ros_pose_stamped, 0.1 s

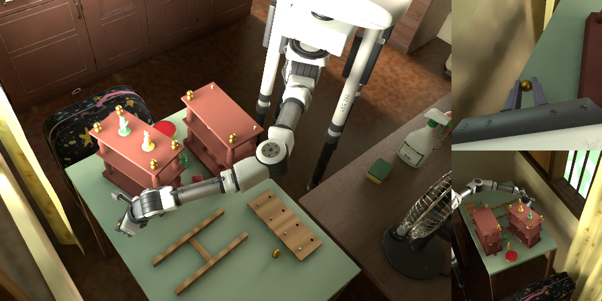R 886 -300 73, 16 -53 -83, -96 -28 0, 21. Base. Camera 1296 242 1276, -56 -26 -79, -49 87 5
pose: {position: {x: 0.8856, y: -0.3000, z: 0.0730}, orientation: {x: 0.765, y: -0.574, z: 0.232, w: 0.174}}
gripper: {position: 0.0207}
base: {forward: 0.0000, left: 0.0000, turn_left: 0.000}

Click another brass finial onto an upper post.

pose: {position: {x: 0.8737, y: -0.2947, z: 0.1330}, orientation: {x: 0.736, y: -0.614, z: 0.219, w: 0.186}}
gripper: {position: 0.0012}
